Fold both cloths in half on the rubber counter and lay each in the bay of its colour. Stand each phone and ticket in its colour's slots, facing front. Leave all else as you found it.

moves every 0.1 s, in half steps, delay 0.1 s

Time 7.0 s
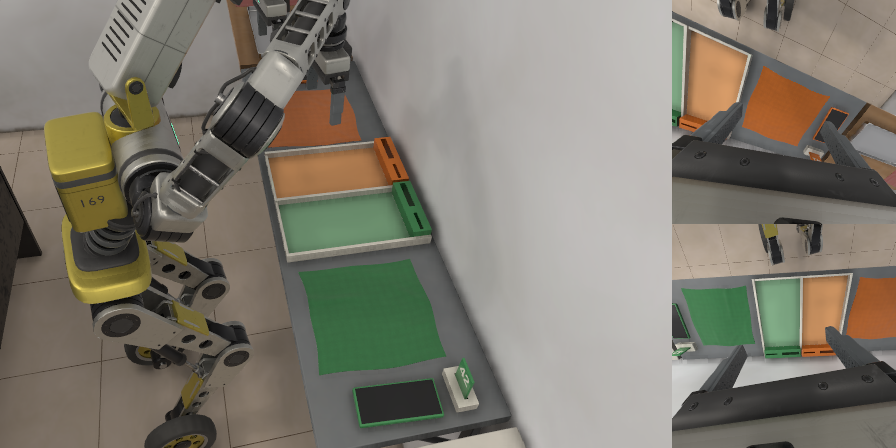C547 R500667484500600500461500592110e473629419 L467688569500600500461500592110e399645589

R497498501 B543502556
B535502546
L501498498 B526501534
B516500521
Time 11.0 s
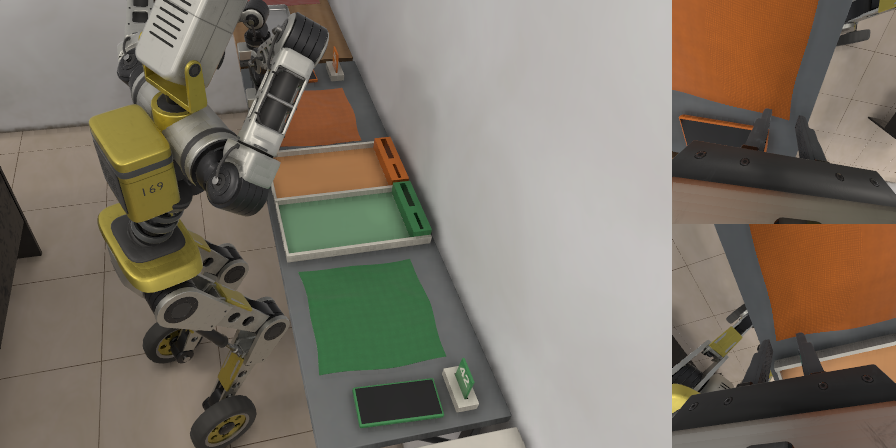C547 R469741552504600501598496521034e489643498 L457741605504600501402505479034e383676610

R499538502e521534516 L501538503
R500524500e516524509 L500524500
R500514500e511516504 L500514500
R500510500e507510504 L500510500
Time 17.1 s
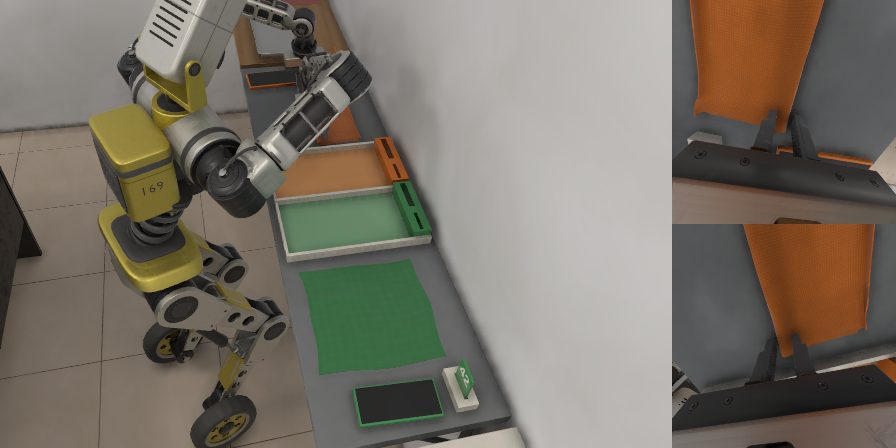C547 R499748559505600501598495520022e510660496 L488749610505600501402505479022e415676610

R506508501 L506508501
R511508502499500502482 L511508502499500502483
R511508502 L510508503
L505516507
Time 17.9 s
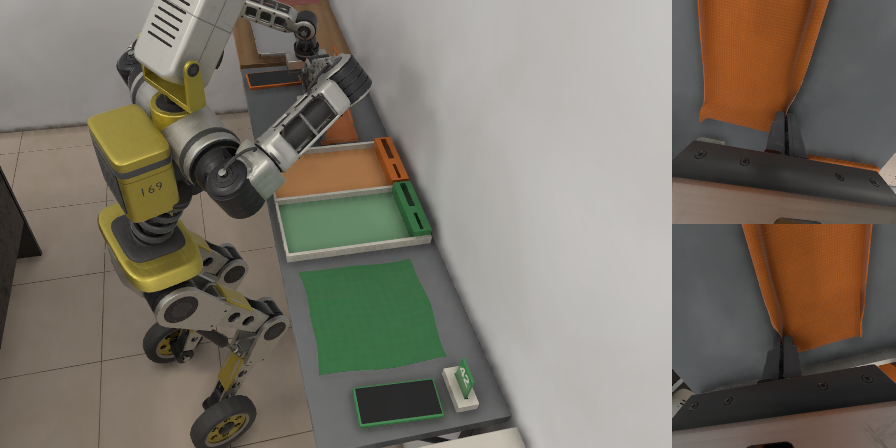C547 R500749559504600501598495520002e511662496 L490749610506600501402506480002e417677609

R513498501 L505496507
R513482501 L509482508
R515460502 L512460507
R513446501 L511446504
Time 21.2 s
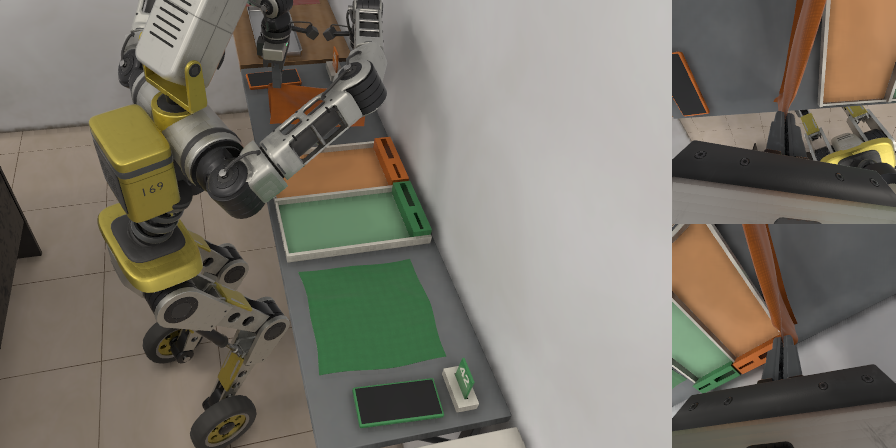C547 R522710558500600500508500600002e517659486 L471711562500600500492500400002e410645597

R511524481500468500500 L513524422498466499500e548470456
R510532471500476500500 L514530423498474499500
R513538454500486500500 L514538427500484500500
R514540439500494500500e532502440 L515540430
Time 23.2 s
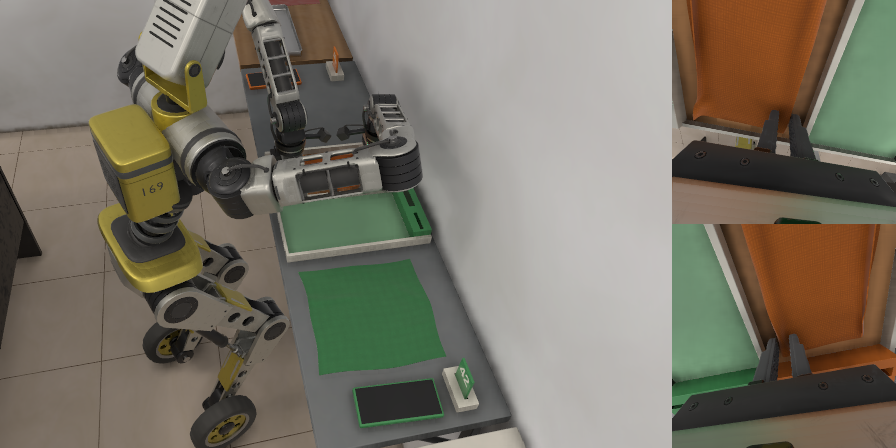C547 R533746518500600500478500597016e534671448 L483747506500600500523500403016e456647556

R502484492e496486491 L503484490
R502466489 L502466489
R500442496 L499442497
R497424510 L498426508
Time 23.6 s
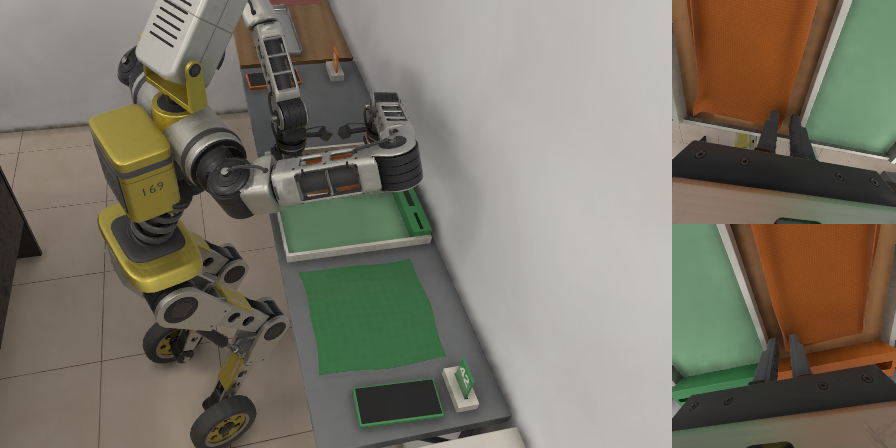C547 R534743516500600500478500597016e533669446 L483743504500600500523500403016e455646555

R493420528 L494420527
R491426539 L491426539
R492442534 L492444534
R494462522e490478522 L493464524
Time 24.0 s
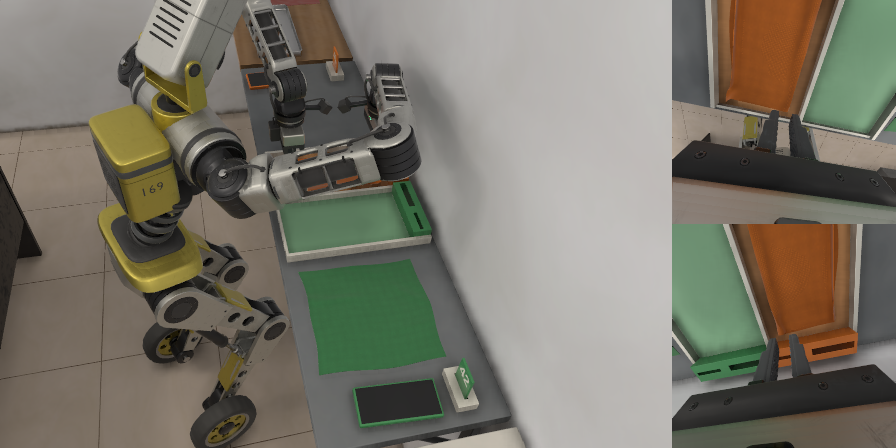C547 R533726521500600500478500597016e531663449 L482726509500600500523500403016e447640563

R498482511 L498482511
R500496504
hold
hold
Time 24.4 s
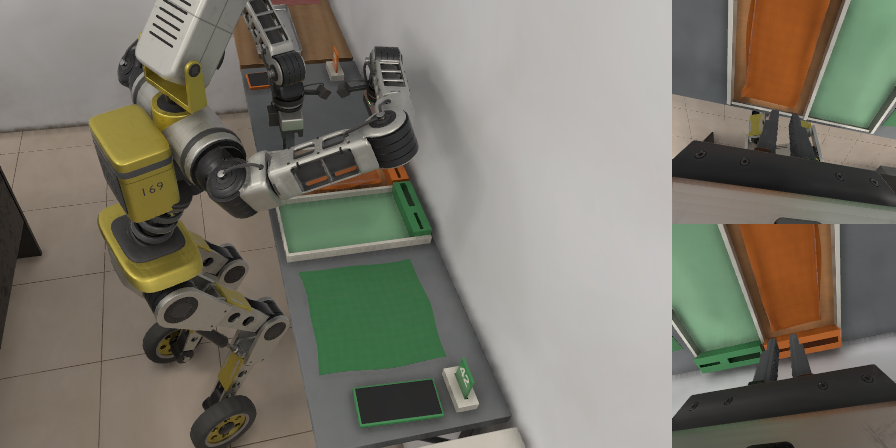C547 R532721524500600500478500597016e530660452 L482721512500600500523500403016e443639567

B500500499
B499500494
L500500500 B500500484
B500500472
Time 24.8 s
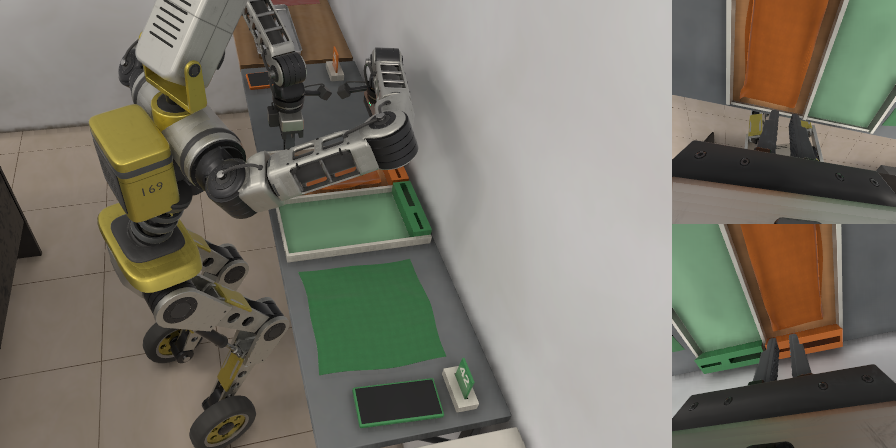C547 R532721522500600500479500598016e529660451 L482722511500600500521500402016e444639566

R501500498 B500500461
B500500451
B500500442
R501500498 L501500498 B500500434
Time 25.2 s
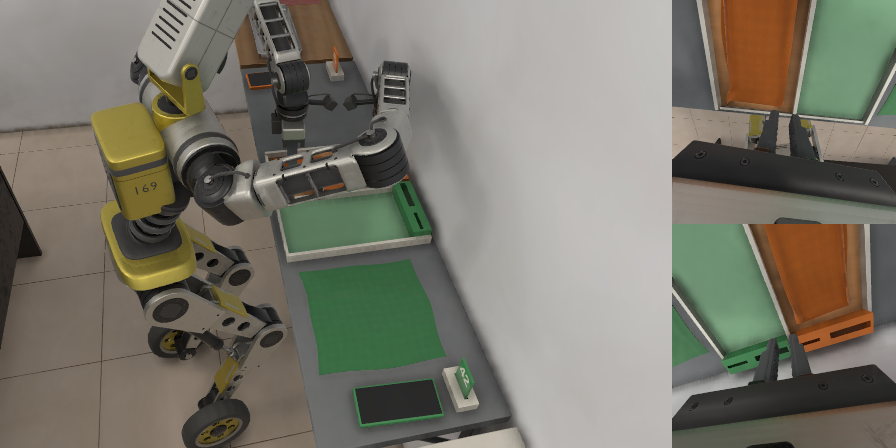C547 R536721507500600500492500600016e525660439 L484722503500600500509500400016e452639563

B500500429
B500500425
B500500423
B500500422
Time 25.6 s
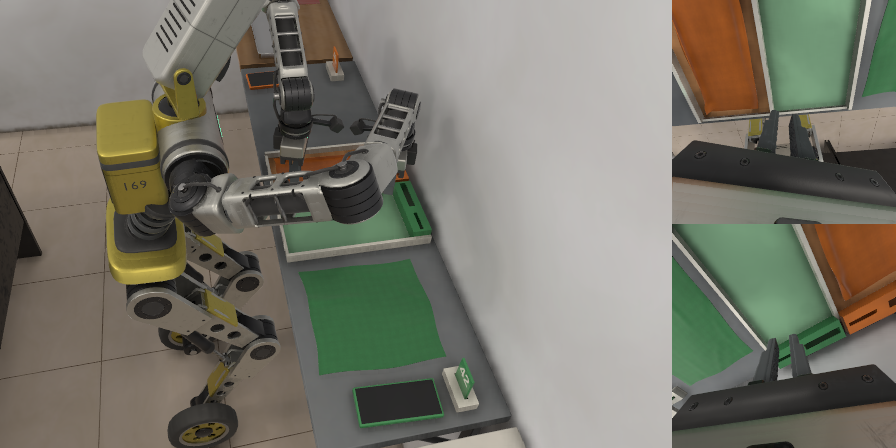C547 R538721485500600500511500599016e512660417 L487722490500600500490500401016e468639554

B500500424
B500500428
B500500433
B500500439
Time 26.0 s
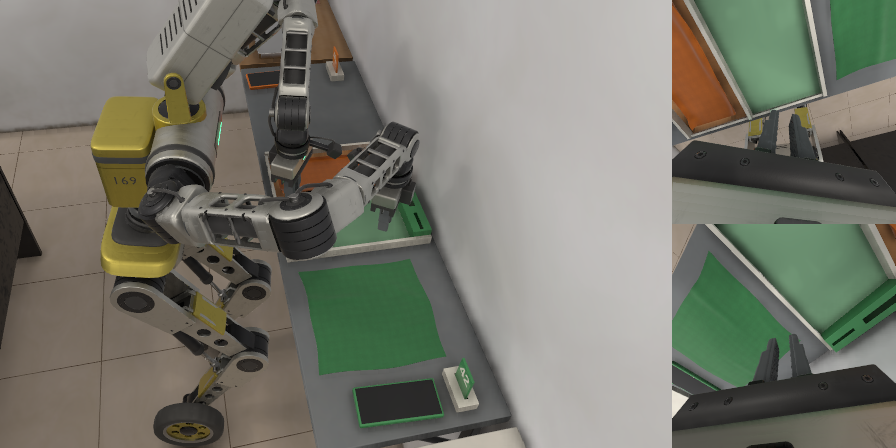C547 R535721458500600500533500594016e494660398 L486722475500600500467500405016e482639541

B500500447
B500500457
B500500467
R501500503 B500500478
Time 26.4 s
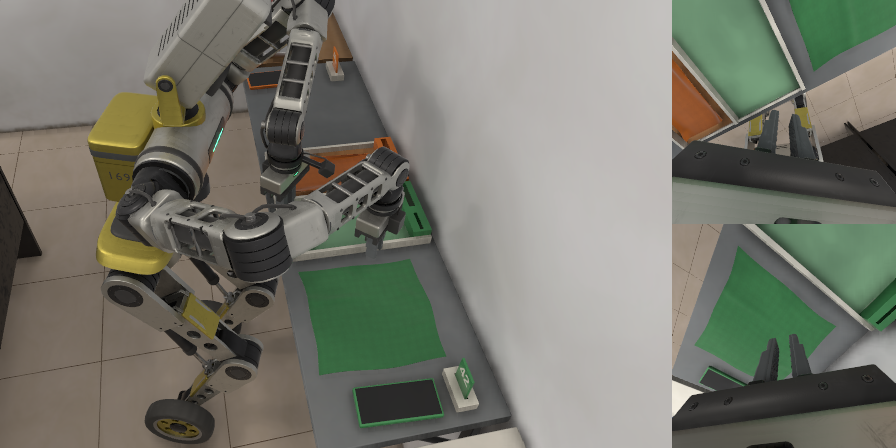C547 R528721438500600500549500587016e479660387 L483722463500600500451500413016e491639530

B500500490
R501500503 L501500503
hold
hold
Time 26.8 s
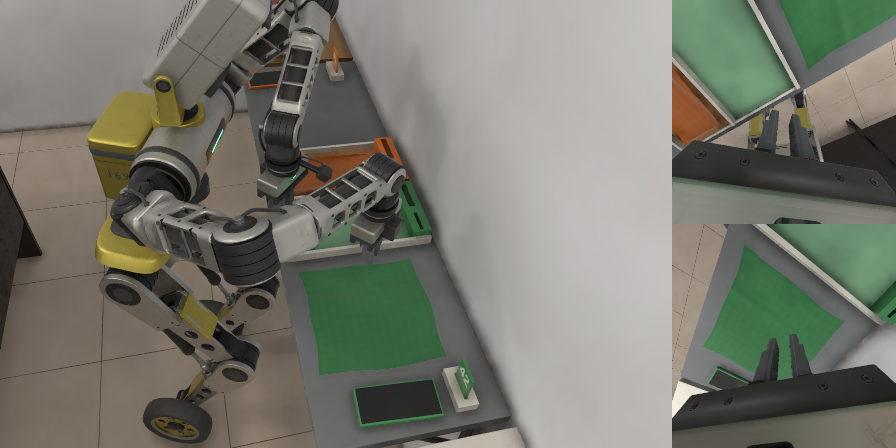C547 R527721435500600500552500586016e475660385 L482722462500600500449500414016e492639527

hold
R495500488500506500518 L503500495500506500518
R489502475500512500500 L508502486500512500500
R480504454501522498500 L516506477501522498500
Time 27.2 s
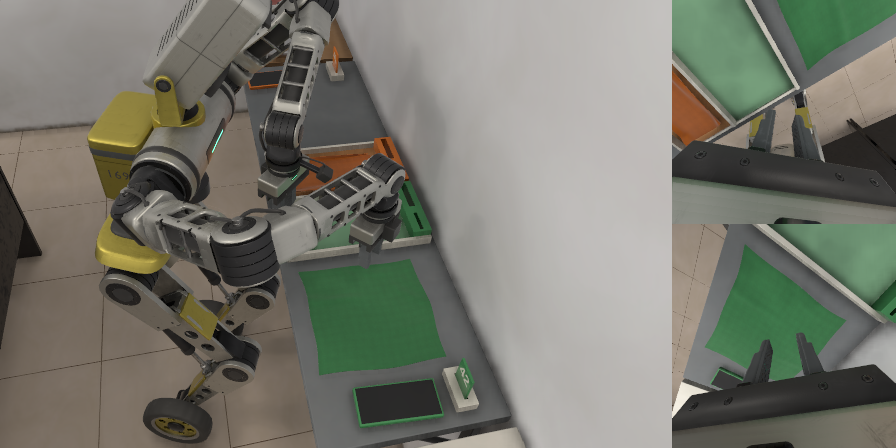C547 R526721434500600500554500584034e475660384 L483722461500600500446500416034e493639527

R473506434501530498500 L521506468501530498500
R466506423501536498500 L526506459501536498500
R462508418501540498500e434510446 L529506457501540498500
R460510417499540497500 L528510456501542498500
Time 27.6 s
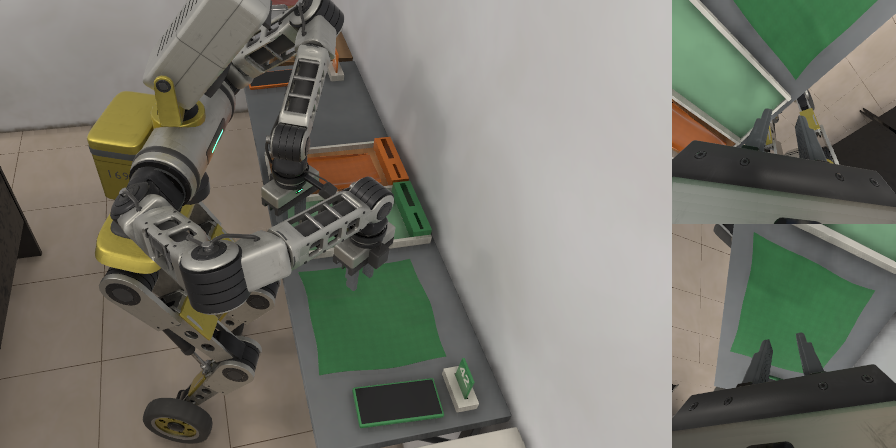C547 R520722419501600502573498569034e465662374 L487723454501600500428501430034e495643522

R460514417498540496500 L526516459501542498500
R463524419498540496500 L523526465503542499500
R467534421498540496500 L519536472503540499500
R471540430498538499500 L516538477501538498500
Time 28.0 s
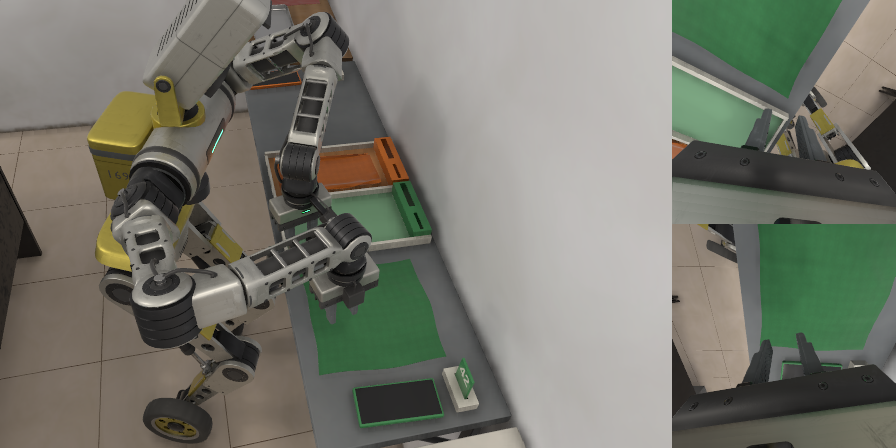C547 R513725403503600502588497547034e450667364 L492727447503600501412503453034e498651515

R476540442500532500500 L514534480501532498500
R483532461500522500500 L510524487501522498500
R489520475500514500500 L505516491501514498500
R494508490
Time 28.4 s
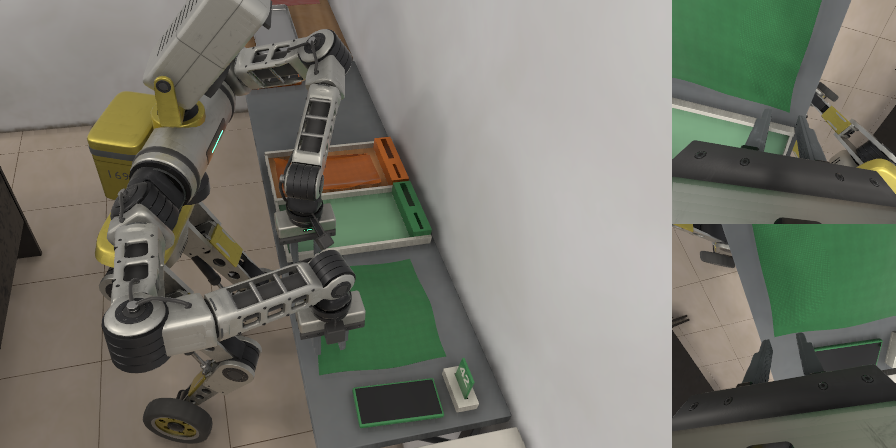C547 R507734390504600501597496524034e441675358 L495734442504600501403504476034e500657510

L500502500500502500500
hold
hold
R500516500500502500500 L500514500
R497532501 L500532500
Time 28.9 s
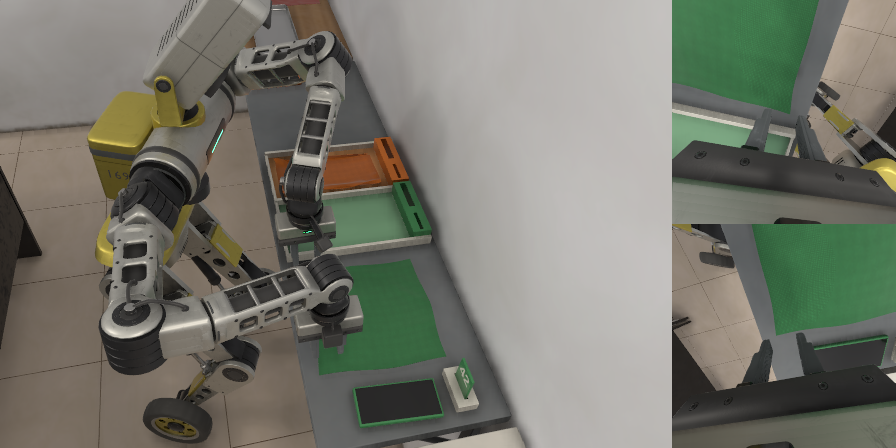C547 R507735389504600501597496522034e440675358 L495735442504600501403504478034e500658510

R496550502 L499550502500502500500
R495556504501502498500 L499558502
R496552502e502524497 L497550501
R497540501 L500538500
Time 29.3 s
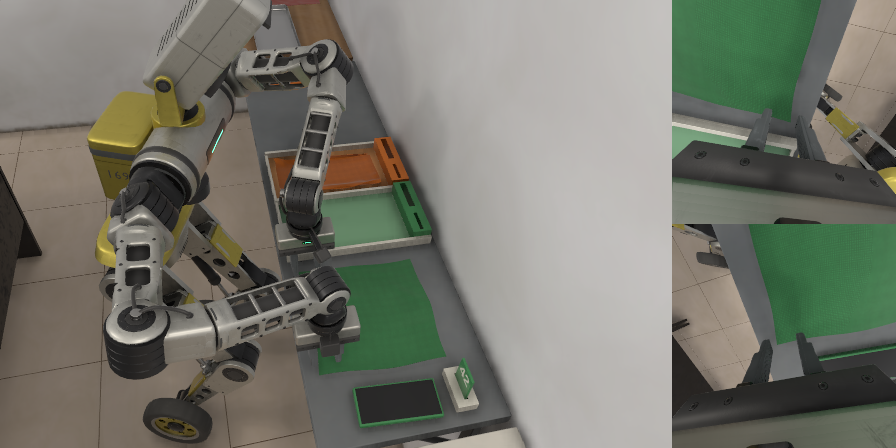C547 R506743390504600501598496521034e440678358 L495743442504600501402504479034e502662508

R500524500 L500524500
R500514500 L500516500
R500510500500500500500 L500510500500502500500
R500512500500500500466 L500510500500502500466
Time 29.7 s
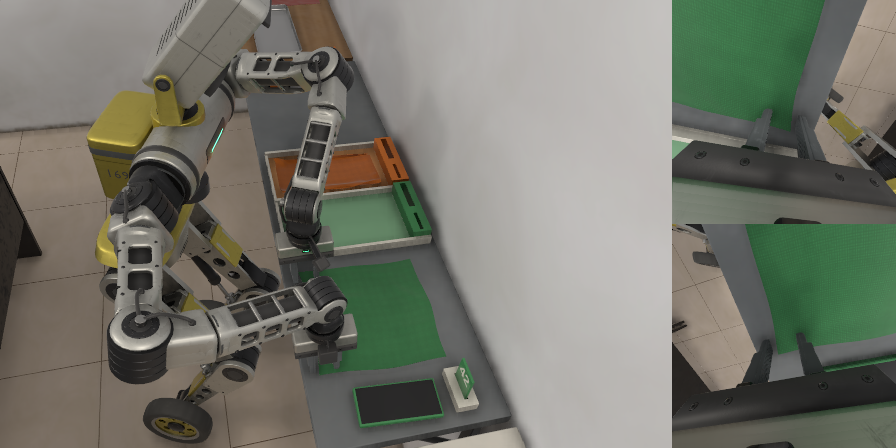C547 R506749390505600501598495521034e440681357 L495749442504600501402504479034e502664506

hold
hold
hold
R498508499
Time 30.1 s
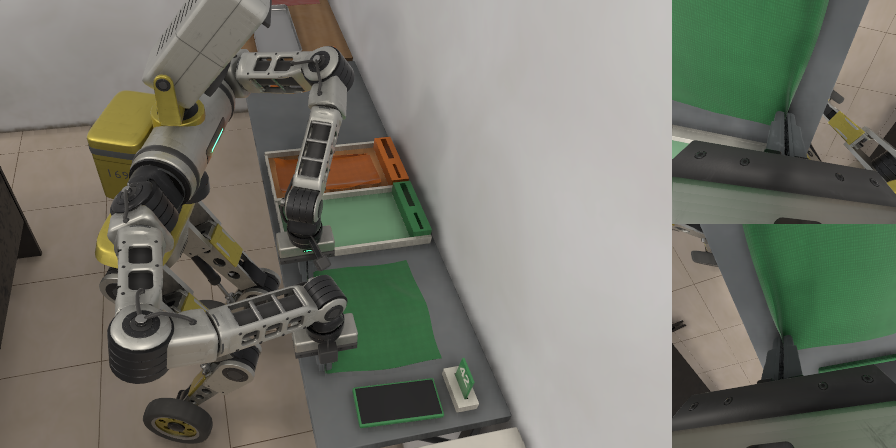C547 R506749390505600501598495521003e440681357 L496749442505600500402505479002e502664507

R503498499 L497498501
R509484501 L503484502
R519460504 L516460505
R527444506 L527444506
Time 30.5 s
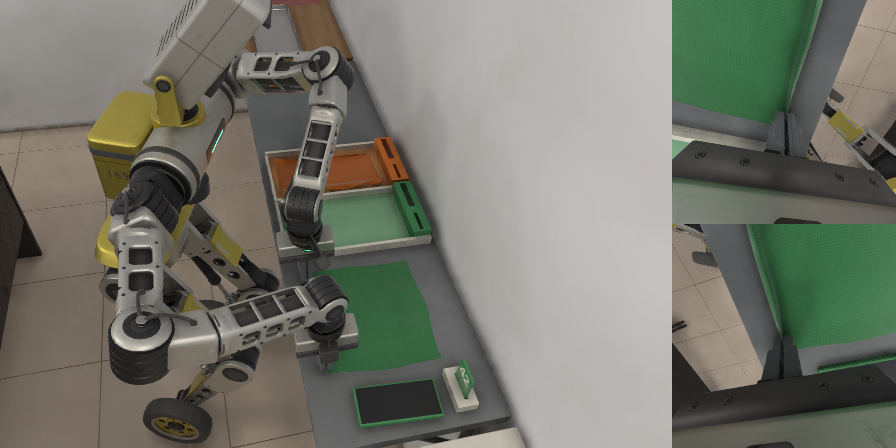C547 R507748390505600501598495521002e441680357 L496748442504600501402504480002e502664507

R534442508 L534442508
R539448509 L541448510
R531462506 L533462507
R521476503 L521476503
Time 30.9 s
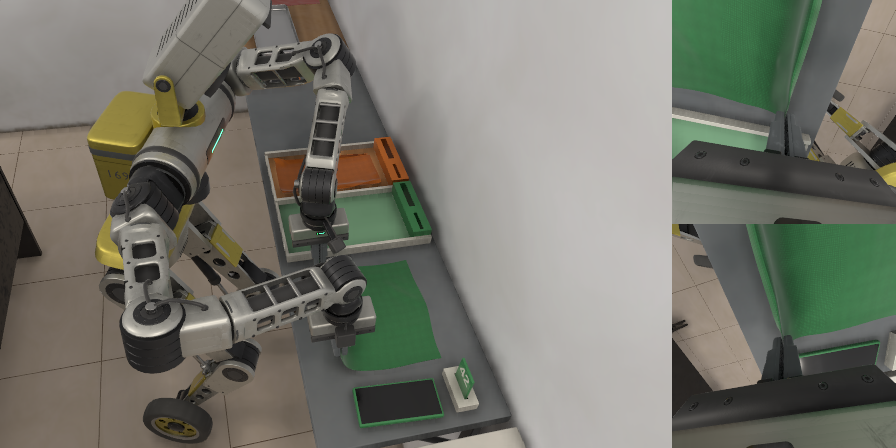C547 R514736392505600501598495521002e447676360 L503736444504600500402504479002e503660513

R511488502 L511490502
hold
hold
hold
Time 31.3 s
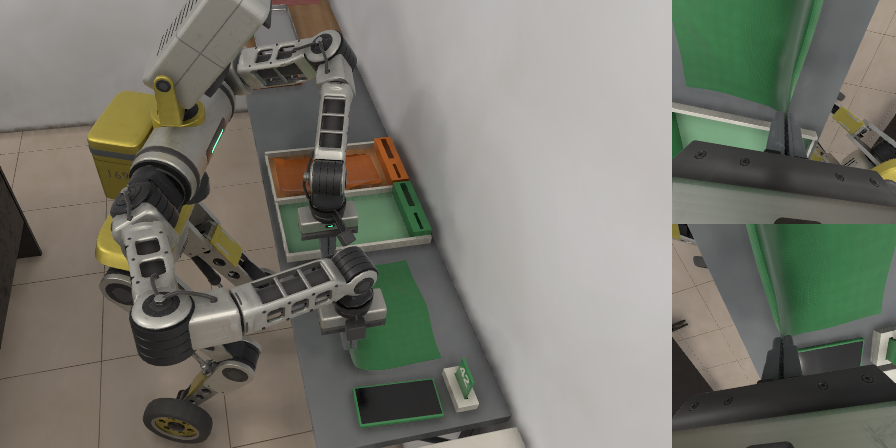C547 R517733392504600501598495521002e449674361 L506733444504600501402504479002e503659514

hold
R515488502 L514486504
R536476505e533480519 L534474506
R563468511e553472533 L562468513
R584472514e569476544 L583472516501500498500e505502512
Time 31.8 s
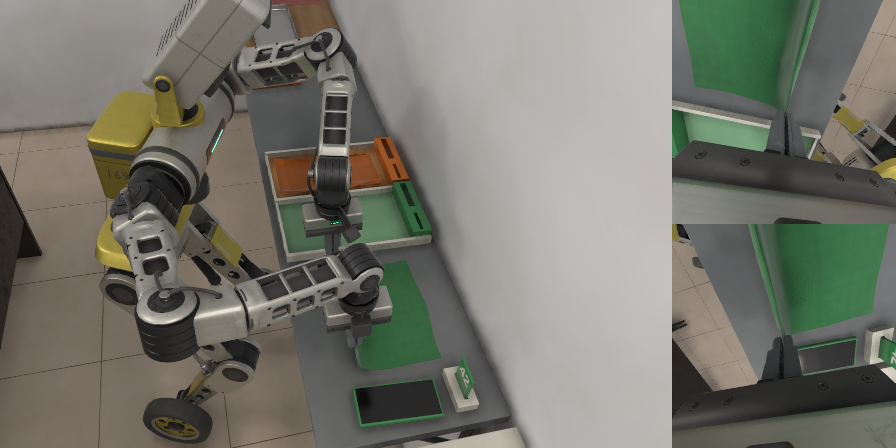C547 R520730393504600501598495521002e452672363 L509730445504600501402504479002e503659515

R594494517499500497500 L596494518502500497500e509514505
R596520518501500494500 L597518519503500495500e512526500
R590542517500500493500 L589540519501500494500
R580552514500500493500 L579552515501500494500
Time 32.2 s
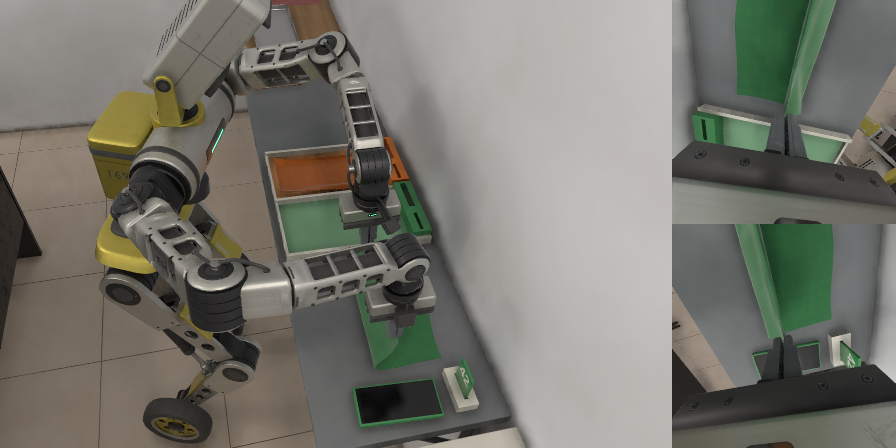C547 R540729397506600502598494521002e468670373 L529729449506600502402506479002e505662516

R566558510 L566558513
R553558508500500496500 L552558509500500496500
R536546505 L535546507
R521530503499502497524 L521530503499500497524
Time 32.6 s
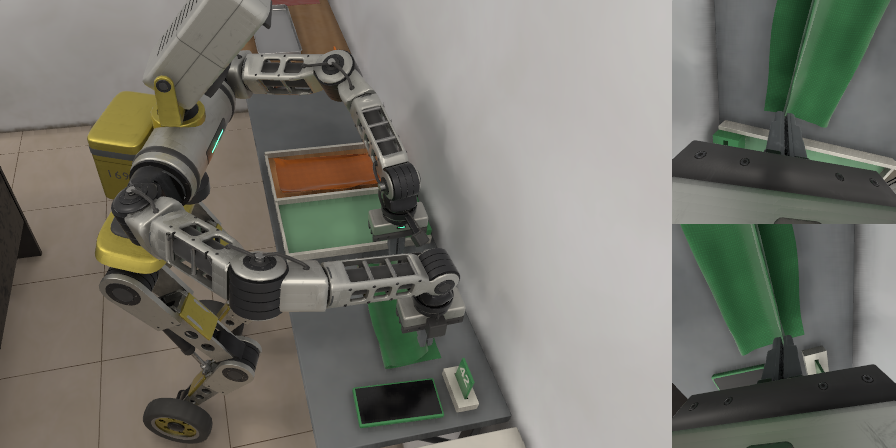C547 R554740399509600502597491521002e480677382 L543740452509600502403509479002e508672515

R511514502 L511514502
R504506500501500498500 L502506501
R500500500
R500500500 L503500499
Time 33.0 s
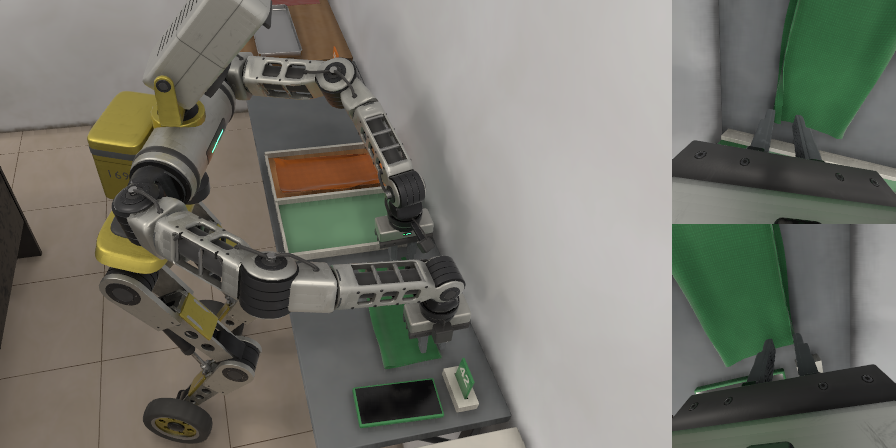C547 R558744400510599502597490520026e482679384 L546744452510599502403510479026e509674514

R514506504 L515506502
R531510506 L529510505
R539498509499500502500 L539498509
R534480508 L534480508501500503500
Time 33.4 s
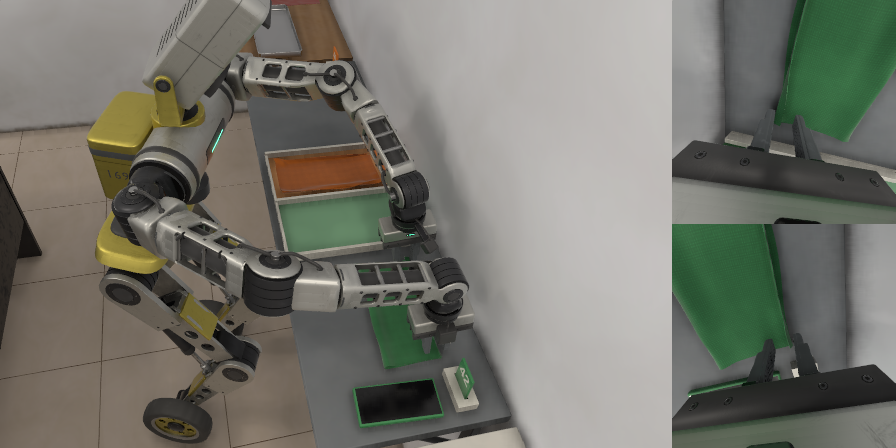C547 R561746400510599502597489520026e484681387 L550746453510599502403510479026e509676513

R502458501498500503500 L500458500500500504500
R463446492499500506500 L461444491500500504500
R428448484499500506500 L428448484500500504500
R408464479499500506496 L410464480499500506496
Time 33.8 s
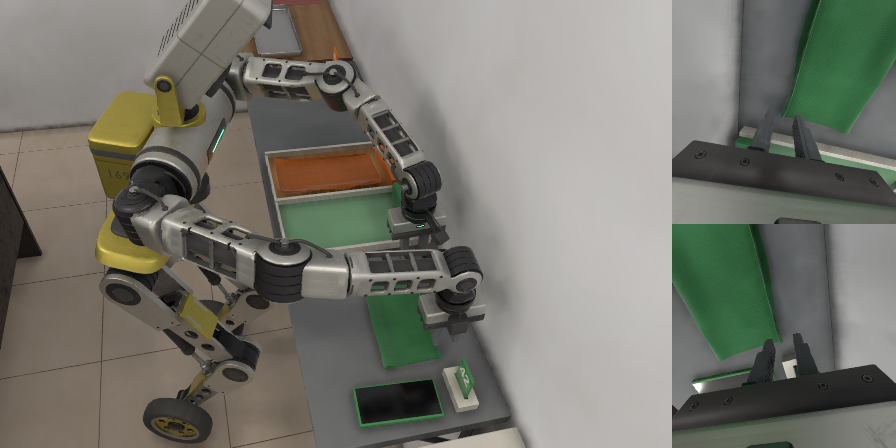C547 R561738401507600502598493520026e486678390 L550738453507600502402508479026e508674513

R402484478e424470424 L404484479
R405500480e423480433 L407500481
R427510486 L427508486
R452512491 L455510490e493486496
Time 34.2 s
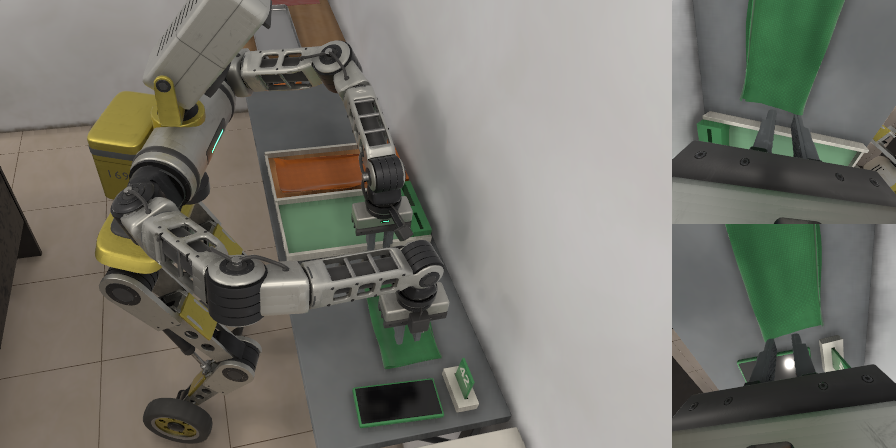C547 R541733396505600501598495520022e470671374 L530733449505600501402505479022e507666516

R479508497 L480508495500500500500
R494502499
R500500500500500500500 L500500500
R500500500 L500500500
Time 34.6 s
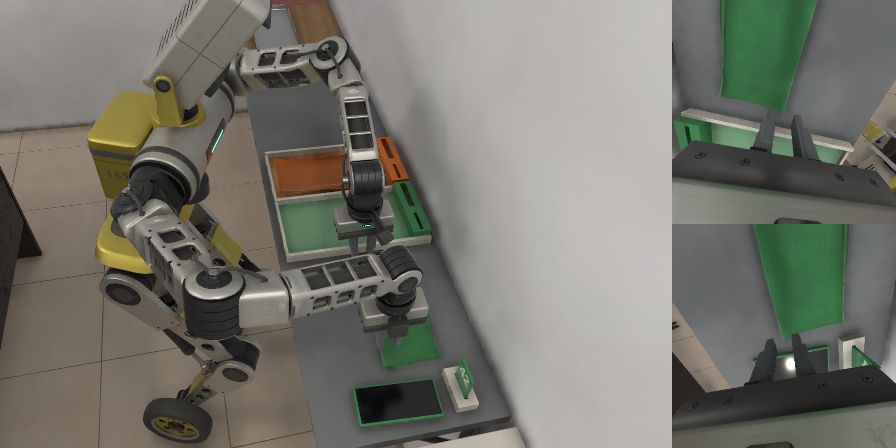C547 R535735395505600501598495520022e465672370 L524735448505600501402506479022e506664516

hold
R500502500 L500502500
R502516501 L503514499
R503532499 L506530497500502500500
R504546500500502500500 L508548493
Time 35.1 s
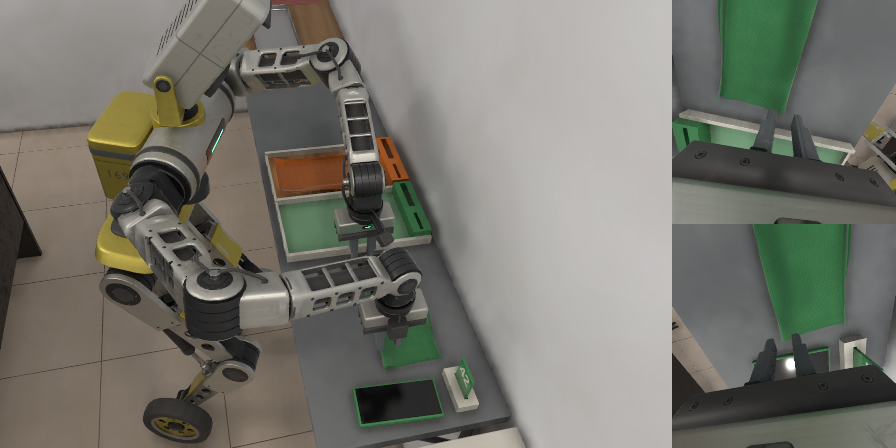C547 R535736395505600501598495520022e465672370 L524736447505600501402505479022e506664515

R506556501 L508558493
R504552500 L505550496
R501540498 L503538499
R500524500 L501524498
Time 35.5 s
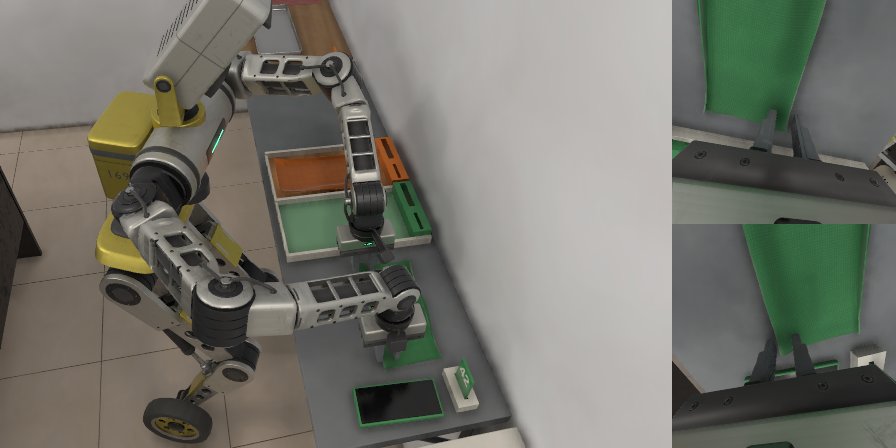C547 R536748395505600501598495519022e467677370 L526748446505600501402505480022e507671513

R502514501500500500490 L503514499500502500490
R506510501 L506508501
R510510503502500501485 L511508502500500500482
R511510502 L511508502
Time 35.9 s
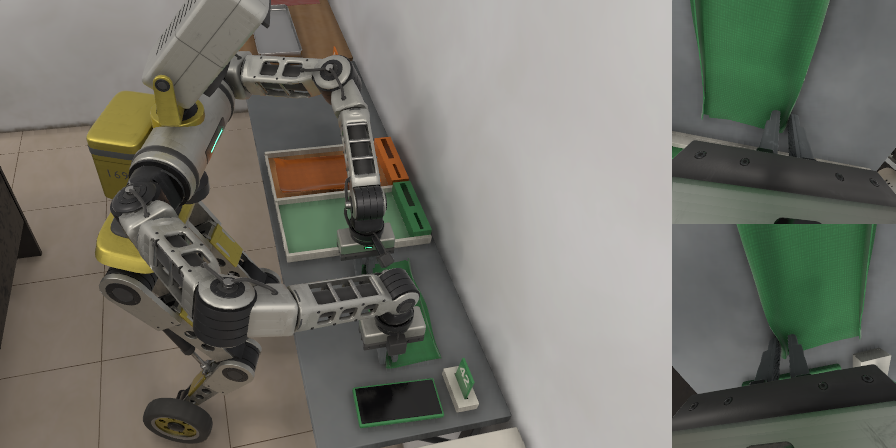C547 R536749395505600501598495519005e468678371 L526749446506600501402506481004e508672512

L506516506
R505516496499500502500 L505512507
R506518497
L508512507
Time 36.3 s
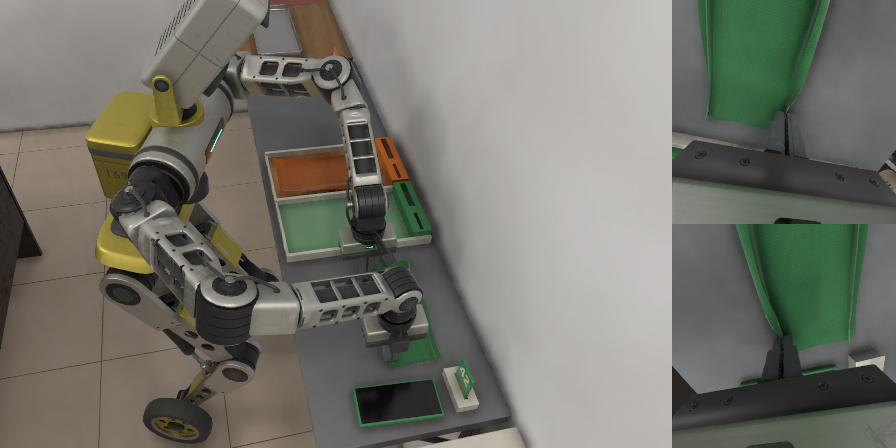C547 R538748396505600501598495519003e469678371 L527749446506600500402506481002e508673512

R506514497 L508510507
R508504498 L509500508
R513490498 L512486507
R516466500 L515462506
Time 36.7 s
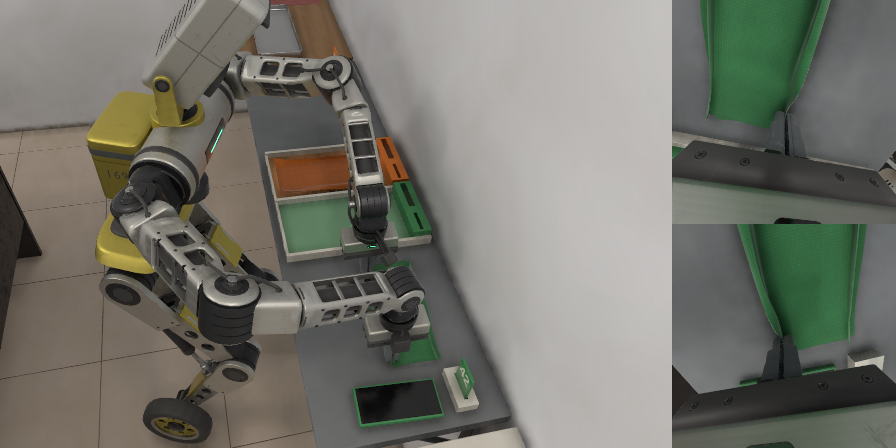C547 R538748396505600501598495519002e469678372 L528748446505600501402505481002e508673513

R514446504 L513444505
R510450503 L510452503
R507470500 L508470502
R505486499 L504486500
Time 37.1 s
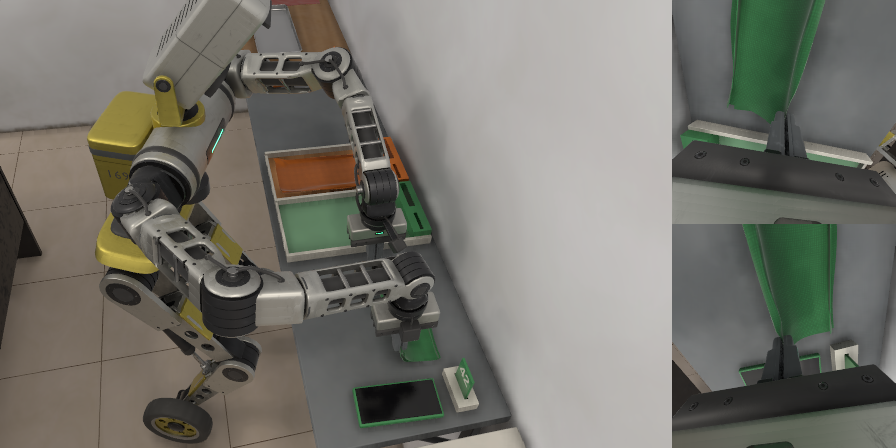C547 R541739397505600501598495519002e470675373 L531739447505600501402506480002e507669514

hold
L499500502
hold
R500498500500502500500 L502498501
R497482501499506502500 L510482503501506503500
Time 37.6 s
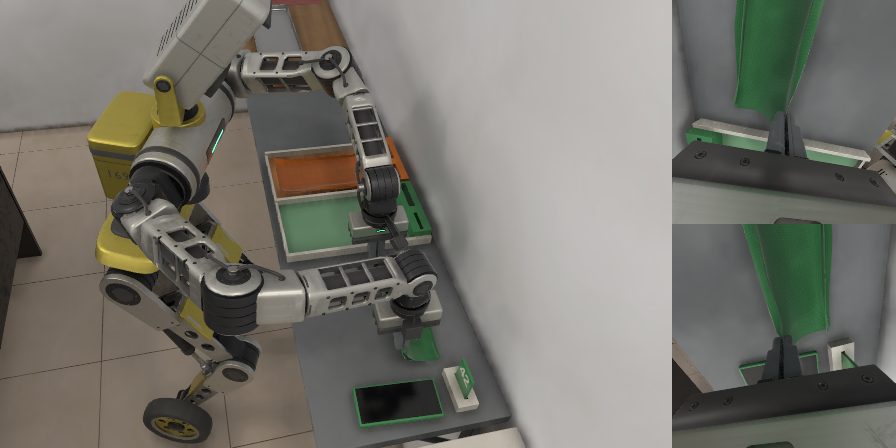C547 R542738396505600501598495519002e471674374 L531738447505600501402506481002e507668514

R496462502498512503500e499474509 L519462506500514504500
R493438508500520504500 L532438512499520506500
R487424511500528507500 L538422515499528506500
R473428515499534506500 L531428513501532505500
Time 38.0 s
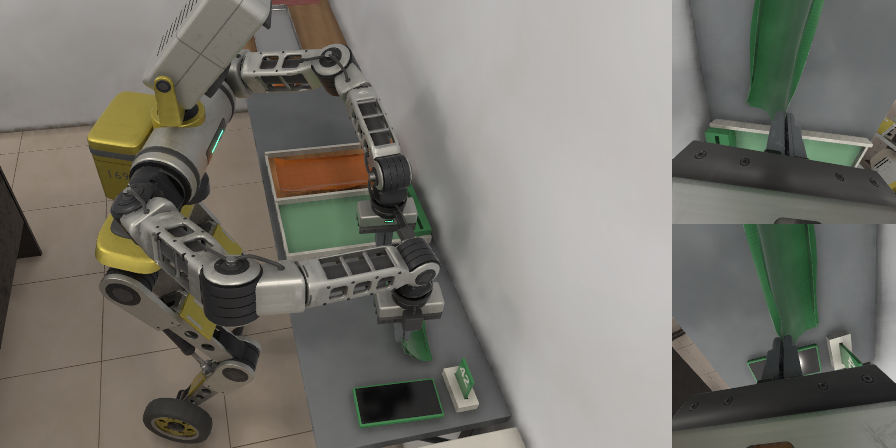C547 R541730397503600500599497510002e470670375 L535730449503600500401503489002e507667515

R460440518500536504500 L523442513501536503500
R449452521499536502500 L514452512500538500500
R442458524500538500500 L509456512500538500500
R442466529502538501500 L507466511502538501500
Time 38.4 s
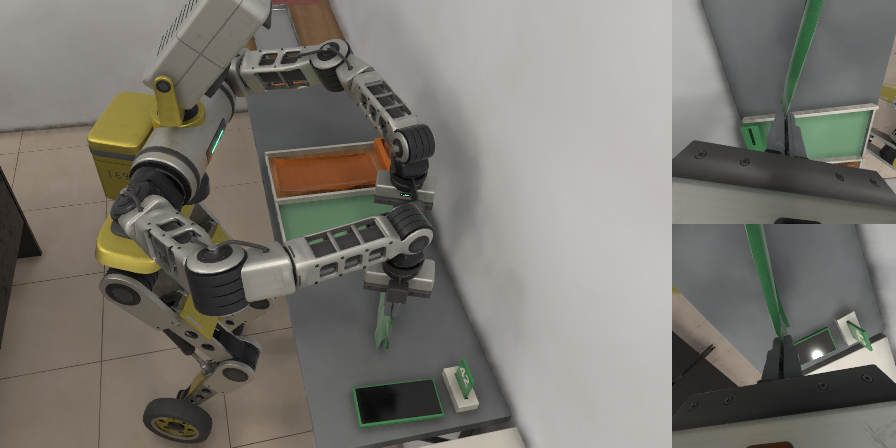C547 R534717400500600500599500487002e466663374 L540717451500600500401500512002e506664515

R443474532502538501500 L506474513500538500500
R445484540502538501500e472480493 L506484513500538500500
R445490547500538500500 L504492514500538500500
R445496547499538502500 L505496512500538500500
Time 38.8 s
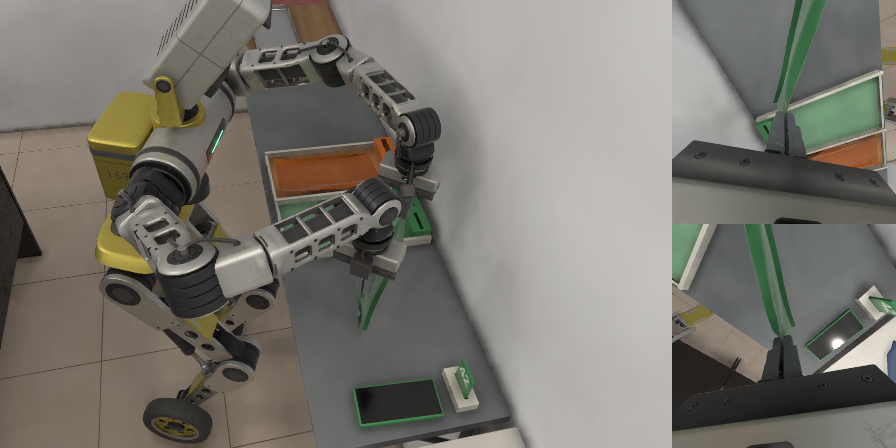C547 R520710408501600500590499457002e458659371 L542710454500600500410500543002e506663516

R447498548502538501500 L505498512500538500500
R454498552502538501500 L505500512500538500500
R459500555502538501500 L506502510500538500500
R464504558500540500500 L509504508500536500500
